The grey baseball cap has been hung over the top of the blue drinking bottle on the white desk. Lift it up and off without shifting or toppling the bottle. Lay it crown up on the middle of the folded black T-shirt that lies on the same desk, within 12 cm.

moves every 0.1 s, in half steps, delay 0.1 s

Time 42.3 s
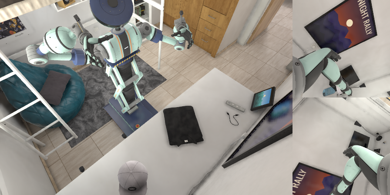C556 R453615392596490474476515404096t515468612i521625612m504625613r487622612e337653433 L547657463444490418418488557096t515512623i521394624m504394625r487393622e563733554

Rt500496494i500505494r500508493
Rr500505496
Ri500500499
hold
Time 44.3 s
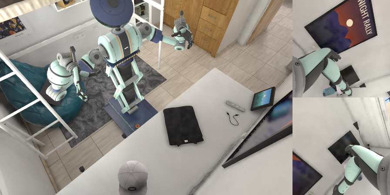C556 R432661373589543484484498401096t515464606i521630607m504631608r487631605e347711408 L547657462444490418418488557096t515512623i521394624m504394625r487393622e563733554

R489580446497494532500
R497578442498494530500
R505576437496494529500
R512570438496494529500e495468497
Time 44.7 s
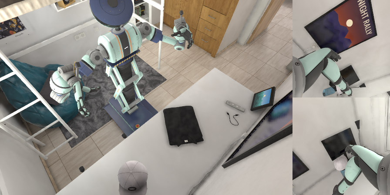C556 R432679359577562487489492401096t515464606i521630607m504631608r487631605e347717409 L547657462444490418418488557096t515512623i521394624m504394625r487393622e563733554

R515566437496494529500e508468486
R516562433496496529500e532480471
R521558432498498528500e546476462
R532548430496496527500e572484450
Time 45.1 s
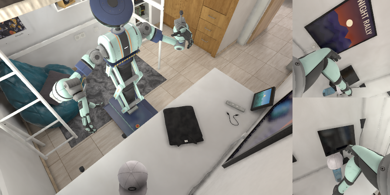C556 R437693344562578489496489401096t515464606i521630607m504631608r487631605e349712407 L547657463444490418418488556096t515512623i521394624m504394625r487393622e563733554

R539544427495494528500
R551542428495494528500 L499498504
R557538430495496528500
R559534429494494530500
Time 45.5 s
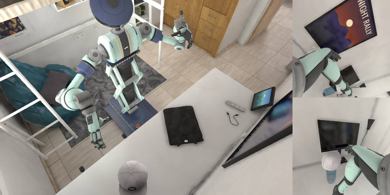C556 R445702329546588489502487401096t515464606i521630607m504631608r487631605e361712400 L547657463445490417418488556096t515512623i521394624m504394625r487393622e563733554

R561530430494494530500
R562528433495496528500
R562526436496496527500
R557522443496496524500
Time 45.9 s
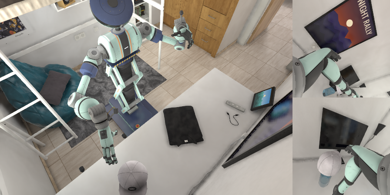C556 R458710313525596489510486401096t515464606i521630607m504631608r487631605e382711392 L547657463445490417418488556096t515512623i521394624m504394625r487393622e563733554

R553518452495496521500
R548516460495496518500e613446499
R542512471496496517500e611442505
R534504483494496513500e604448509 Le497506483
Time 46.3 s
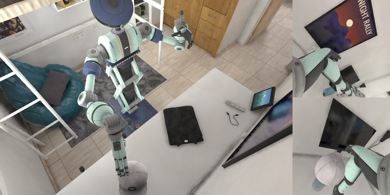C556 R469716301507599488516487402096t515464606i521630607m504631608r487631605e404701390 L547657463444490417418488556096t515512623i521394624m504394625r487393622e563733554

R533504494494494508500e595456515
R518500498495496504500e581466510
R508494506e564474510
R507492515e557484509
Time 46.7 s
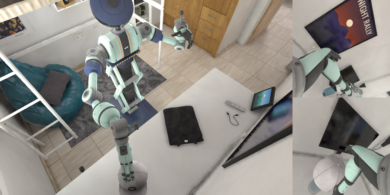C556 R473717298502599487518486403096t515464606i521630607m504631608r487631605e410696390 L547657463444490418418488556096t515512623i521394624m504394625r487393622e563733554

hold
hold
hold
hold
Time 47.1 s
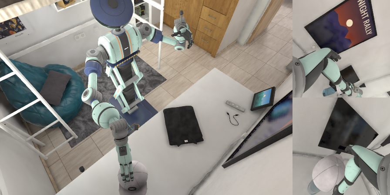C556 R473717297503599486518486403096t515464606i521630607m504631608r487631605e410696390 L547657463444490418418488556096t515512623i521394624m504394625r487393622e564733553

hold
R509494521498496499500
R509496521
hold
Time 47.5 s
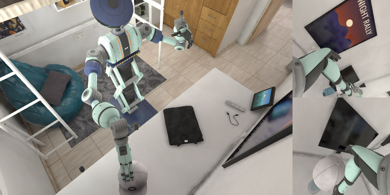C556 R472718298502599487517487402096t515464606i521630607m504631608r487631605e409697390 L547657463444490418418488557096t515512623i521394624m504394625r487393622e564733553

hold
hold
R519500511495494497500
R527512504494492498500
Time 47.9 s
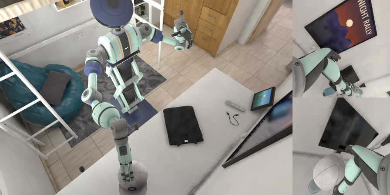C556 R473718298503599487517486402096t515464606i521630607m504631608r487631605e409697390 L547657463444490418418488557096t515512623i521394624m504394625r487393622e564733553

R529526501494490498500
R528532502492490497500
R528536510
R522536513494492498500
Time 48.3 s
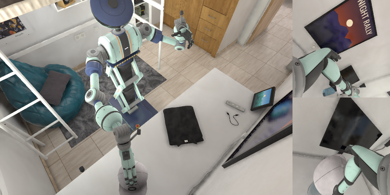C556 R476726293503599485520484403096t515464606i521630607m504631608r487631605e414698391 L547657463444490418418488556096t515512623i521394624m504394625r487393622e564733553

R521530519
R520522524495492497500
R519516525
R519508528
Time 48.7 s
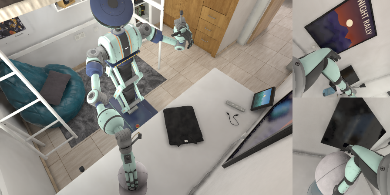C556 R476736292503599484520484403096t515464606i521630607m504631608r487631605e415702391 L547657463444490418418488557096t515512623i521394624m504394625r487393622e564733553

R519498528
hold
hold
Rt500501502i500498502m500498502r500498502
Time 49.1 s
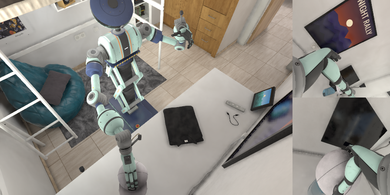C556 R476738292503599484520484403096t515464606i521630607m504631608r487631605e415704391 L547657463444490418418488557096t515512623i521394624m504394625r487393622e564733553

Rt500504506i500495505m500494505r500494505
Rt500508507i500492507m500491507r500491507
Rt500510508i500490508m500498502r500490508
Rt500510506i500489508m500501498r500490508
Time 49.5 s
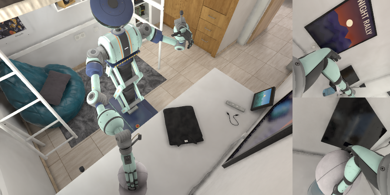C556 R476738292503599484520483403096t515470612i521624613m504626612r487624611e415704391 L547657463444490418418488557096t515512623i521394624m504394625r487393622e564733553

Rt500508504i500495503r500489507
Rt500505502i500501498r500489507
Rt500501501i500499500r500500499
Rt500494497i500496503m500499501
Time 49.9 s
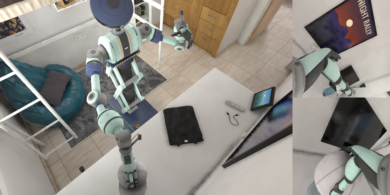C556 R476738292503599484519483403096t515479618i521619615m504628610r487615618e414704391 L547657463444490418418488557096t515512623i521394624m504394625r487393622e564733553

Rt500498499i500492505m500497502r500501498
Rt500503501i500491505m500495503r500499501
Rr500499500
Rt500505502i500492504m500496503r500499500
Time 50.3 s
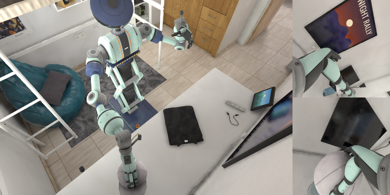C556 R476738292503599484519483403096t515478617i521614619m504624612r487616616e414704391 L547657463444490418418488557096t515512623i521394624m504394625r487393622e564733553

Rt500504501i500492503r500499500
Rt500504501i499492503m500497502r500501500
Rt500505502i499491504m500497502
R524482532
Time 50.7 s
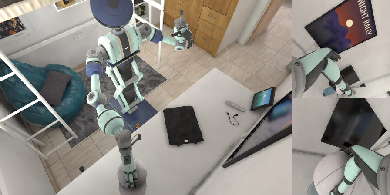C556 R476738292503599484519483403096t515480618i521613620m504621615r487616616e414704391 L547657463444490418418488557096t515512623i521394624m504394625r487393622e564733553

R526478533i499491504m500498502r500499500
R524470532t501506503i499490504m500498502
R524460532497492498500t501507503m500498502
R524452529t501507503
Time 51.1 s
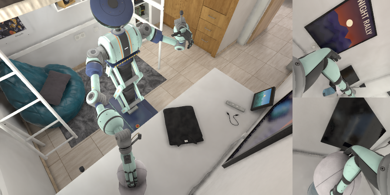C556 R476736292503599484519484403096t515482619i521608623m504618617r487615616e414703391 L547657463444490418418488557096t515512623i521394624m504394625r487393622e564733553

R524446529t500507502i500495502m500498501r500501500
R523444531t499507502
R523450531t499508502i500493502m500498501
R521462529m500498501r500499500
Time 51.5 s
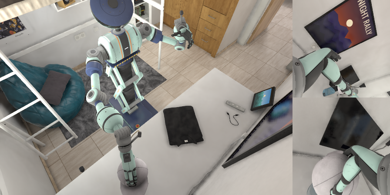C556 R476727292503599484519484403096t515484620i521607623m504615619r487616616e416698391 L547657463444490418418488557096t515512623i521394624m504394625r487393622e564733553

Rt501508502i500493502
hold
Rr500501500
hold
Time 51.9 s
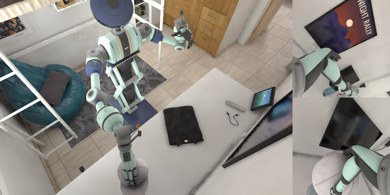C556 R476727292503599484519484403096t516486620i522608623m504614619r487615616e416698391 L547657463444490418418488557096t515512623i521394624m504394625r487393622e564733553

hold
hold
R516484529
Rt499505501i499492503r500499500
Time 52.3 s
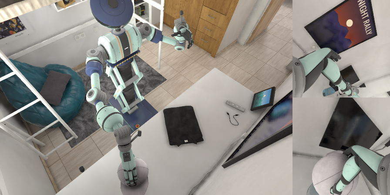C556 R476726292503599484519484403096t516487621i522608623m504614619r487616616e416698391 L547657463444490418418488557096t515512623i521394624m504394625r487393622e564733553

R519484528
hold
Rt500505502i499491503m500499501
R526484536497490498500
